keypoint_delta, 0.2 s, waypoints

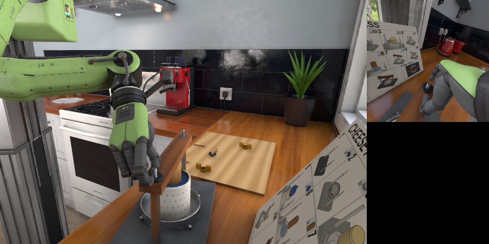R -48 203 331, 31 95 -10, -5 -8 -100, 26, tips 16 18 107, 16 75 108, 6 44 73, -10 41 65. Base. Camera 373, 0 29 96, 100 -1 0

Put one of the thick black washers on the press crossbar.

R499493500501501502497500493t499496500i500500500m500500500r500500501 B500500500
